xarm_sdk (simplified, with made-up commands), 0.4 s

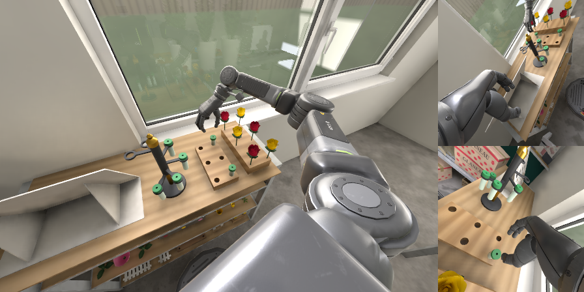R 503 -311 166, 0 1 -100, 17 98 1, 46, tips 14 16 125, 23 77 125, 6 78 125, -10 40 66, -22 39 60. L 313 298 402, 0 0 -100, -71 71 0, 46, tips 15 -16 124, 24 -77 125, 6 -78 125, -10 -40 66, -21 -39 59. Base. Head -35 47. Camera 57 -46 589, 56 -40 -73, -58 -82 0
right.set_servo_cartesian([502.9, -311.5, 166.4, 179.6, -0.2, 170.1])
right.set_gripper_position(409)
right.move_thumb(14.5, 16.0, 124.7)
right.move_index(23.4, 76.9, 125.1)
right.move_middle(6.1, 77.5, 125.3)
right.move_ring(-9.9, 40.2, 65.8)
right.move_little(-21.6, 38.6, 59.6)
left.set_servo_cartesian([313.0, 297.5, 402.3, 180.0, -0.2, -134.9])
left.set_gripper_position(411)
left.move_thumb(14.7, -15.9, 124.3)
left.move_index(23.8, -77.2, 125.3)
left.move_middle(6.4, -77.5, 124.8)
left.move_ring(-9.5, -40.1, 66.0)
left.move_little(-21.3, -39.5, 59.1)
base.move(0.0, 0.0, 0.0)
head.move(-35.3, 46.5)

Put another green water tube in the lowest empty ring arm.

right.set_servo_cartesian([504.9, -330.1, 127.0, 179.9, -0.1, 170.1])
right.set_gripper_position(412)
right.move_thumb(14.6, 15.8, 124.7)
right.move_index(23.4, 77.0, 125.0)
right.move_middle(6.0, 77.6, 125.3)
right.move_ring(-10.0, 40.2, 65.6)
right.move_little(-21.2, 39.1, 59.2)
left.set_servo_cartesian([313.2, 297.1, 402.4, 180.0, -0.3, -134.9])
left.set_gripper_position(413)
left.move_thumb(14.8, -15.7, 124.5)
left.move_index(23.8, -77.0, 125.3)
left.move_middle(6.4, -77.4, 124.9)
left.move_ring(-9.5, -40.1, 65.9)
left.move_little(-21.1, -39.5, 59.1)
